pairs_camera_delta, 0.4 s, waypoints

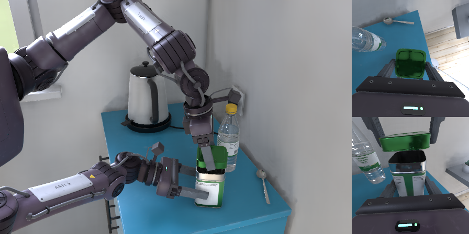R 72 181 850, 96 23 12, -1 48 -88, 74. L 88 95 801, 25 86 44, -10 48 -87, 81. Camera 614, 1 -88 -48

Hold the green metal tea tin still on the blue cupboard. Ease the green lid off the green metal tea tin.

R: position x=+0 y=+0 z=+0 rotation rx=+0.0 ry=-0.1 rz=+0.1 grip=+32 | L: position x=-12 y=-12 z=+21 rotation rx=+0.0 ry=-2.9 rz=-1.5 grip=-14
